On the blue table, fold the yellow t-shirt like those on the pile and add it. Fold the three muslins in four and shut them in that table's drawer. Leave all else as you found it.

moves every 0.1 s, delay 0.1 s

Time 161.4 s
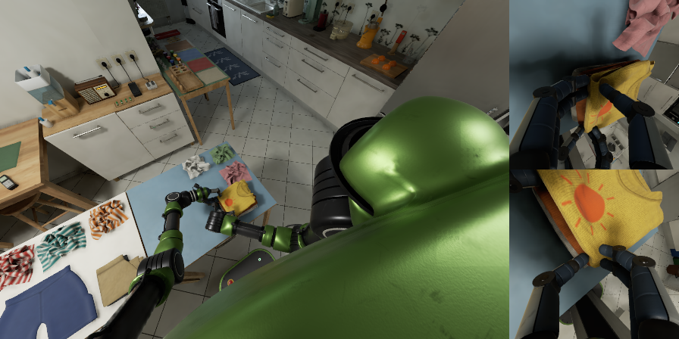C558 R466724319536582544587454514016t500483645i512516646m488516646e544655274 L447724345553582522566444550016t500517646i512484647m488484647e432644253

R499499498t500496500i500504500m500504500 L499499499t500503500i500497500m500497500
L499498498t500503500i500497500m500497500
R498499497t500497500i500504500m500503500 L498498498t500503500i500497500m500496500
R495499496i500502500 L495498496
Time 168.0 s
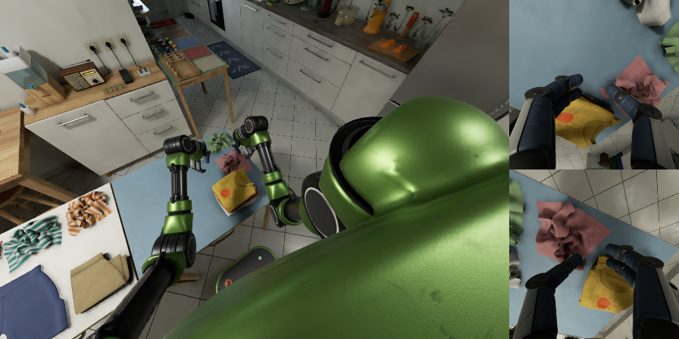C558 R485676382500600501589501455034t500474646i512524647m488525647e528654298 L437675363500600501538499593033t500526646i512476647m488475647e441641263

B541500500
B538500500
B529500500
B516500500
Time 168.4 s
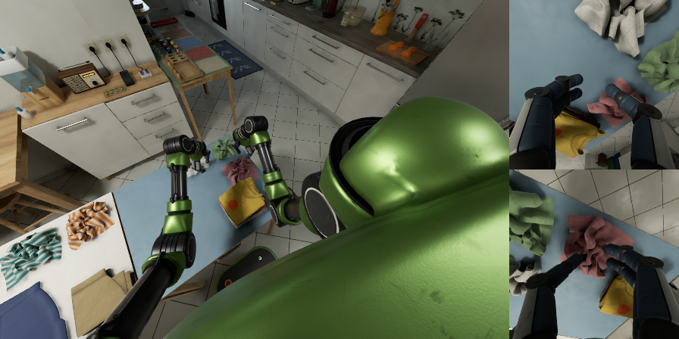C558 R486675384500600500589500455034t500474646i512524647m488525647e530651298 L438674365500600500538500593033t500526646i512476647m488475647e443638262

hold
hold
hold
hold
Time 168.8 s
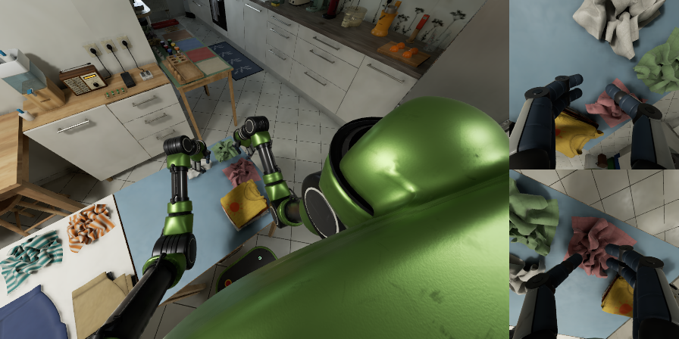C558 R485672385500600500589500454034t500474646i512524647m488525647e527651302 L437672366500600501538499593033t500526646i512476647m488475647e440638266

hold
hold
hold
hold
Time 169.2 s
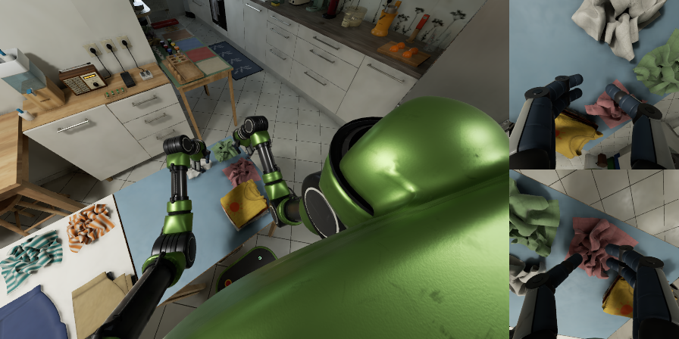C558 R484673386500600500589500455034t500474646i512524647m488525647e527651302 L436673367500600500538500593033t500526646i512476647m488475647e440637266

hold
hold
hold
hold
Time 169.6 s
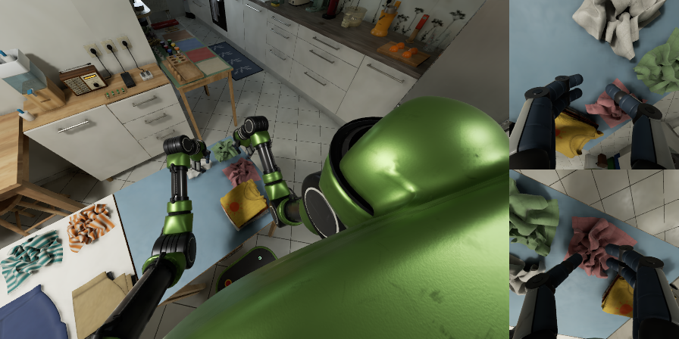C558 R486674383500600500589500455034t500474646i512524647m488525647e529652300 L439673364500600500538500593033t500526646i512476647m488475647e442638264

hold
hold
hold
hold
hold
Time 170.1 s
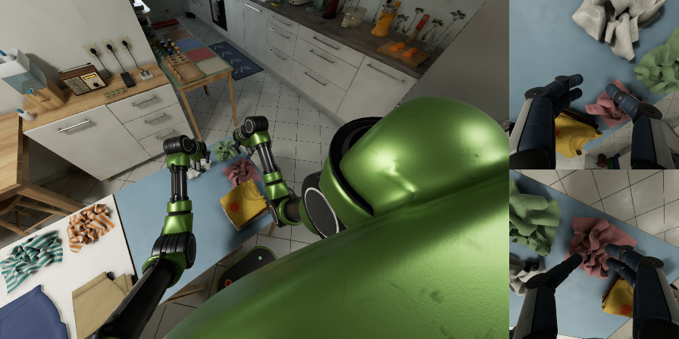C558 R484673386500600500589500455034t500474646i512524647m488525647e527651302 L437672367500600500538500593033t500526646i512476647m488475647e440638267

hold
R499502501500492500500t500501500m500499500 L503502501500503500500
R499504503500485500500i500499500 L507506503500506500500t500499500i500501500m500501500
R499507506500479500500 L511510505500508500500
R499510508500477500500t500501500 L513513507500509500500t500498499m500502499
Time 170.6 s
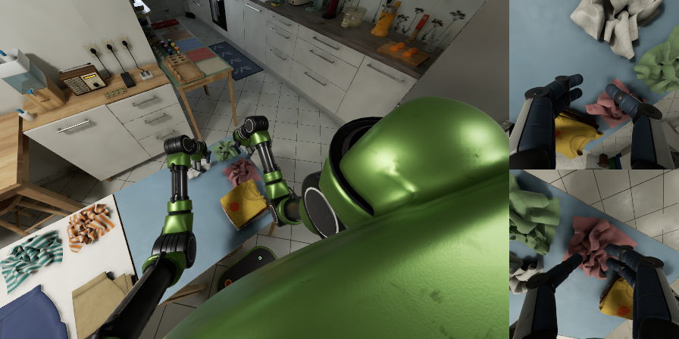C558 R484674386500600500592500461033t500475646i512524647m488524647e527650303 L437673368500600500540500592033t500526646i512476647m488475647e440637267

R499512509500476500500t500505499i500497499m500497499 L516515509500509500500i500501500m500501500
R498514510500475500500t500501500i500499500m500499500 L517517510500509500500m500501500
R498514511500476500500t500504499i500497499m500497499 L519518511500509500500i500501500m500501500
R498515512500476500500t500500501i500499500m500499500 L519518512501509500500t500501500
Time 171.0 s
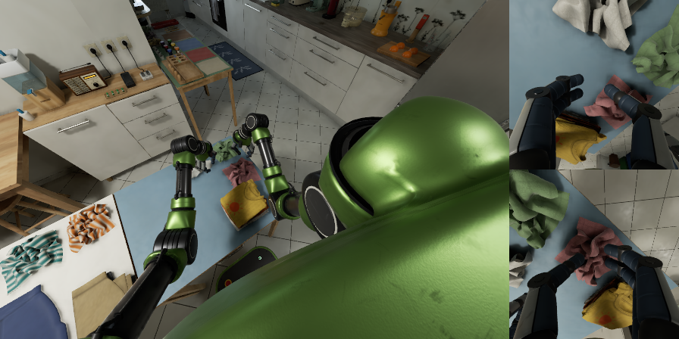C558 R483678389500600500599500487028t500478645i512522646m488523646e526649308 L442678370500600500549500587030t500524645i512477647m488477647e441635270

R498515512500476500500t500503500i500498500m500498500 L519518511501509499500t500497499i500503499m500503499
R498515512500476501500t500500501 L519518510501509499500t500498501i500502500m500502500
R498515511500476501500t500503499i500498500m500498500 L517516510500509500500t500496499i500504499m500503499
R498514511500476500500t500501500i500501500m500501500 L516515509500509500500t500499500i500501500m500501500
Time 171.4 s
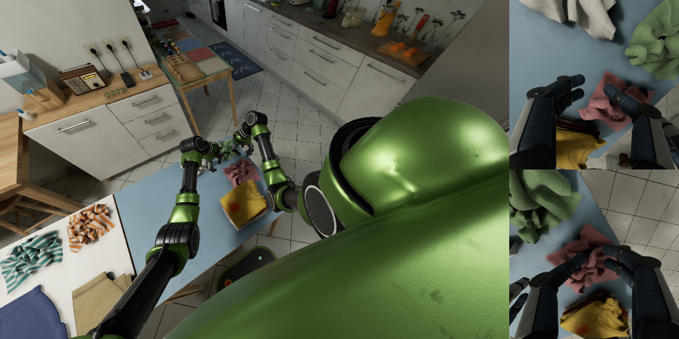C558 R483683394500600500599500514025t500479646i512521646m488521646e524646315 L449685375500600500558500581026t500522645i512479646m488479646e443632274

R498513510500476500500t500499500i500500501m500499501 L513512507500509500500t500497499i500503499m500503499
R498512509500476500500t500499500i500501500m500501500 L510509505500509500500t500502501i500499501m500499501
R498509507501476500500t500503499i500498500m500498500 L506505503t500498500i500502500m500502500
R499507505501477500500t500501500 L503502500501504499500t500501501i500499501m500500501
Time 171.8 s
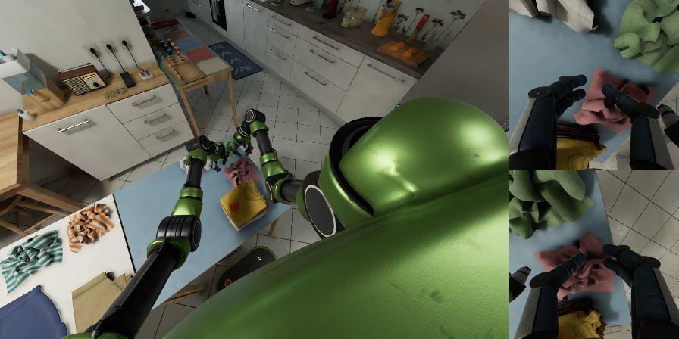C558 R482688398500600499591500541024t500479645i512521647m488521647e523642322 L453689378500600500566500575022t500520645i512481646m488480646e444628278

R499504502500483500500
L500499498i500499500m500499500
Rt500499500 L500499499500500500500
L500499499
